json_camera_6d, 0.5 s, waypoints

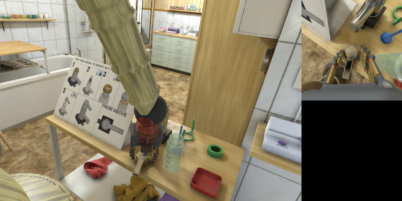R -28 194 688, -10 62 78, 99 5 9, 55. Camera 503, 8 -90 -43
{"arm": {"position": [-0.028, 0.194, 0.688], "rotation": [-0.020, -0.784, 0.621, 0.995, 0.046, 0.090], "gripper": 0.055}}

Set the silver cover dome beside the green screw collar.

{"arm": {"position": [-0.028, 0.189, 0.685], "rotation": [-0.020, -0.784, 0.621, 0.995, 0.046, 0.090], "gripper": 0.055}}
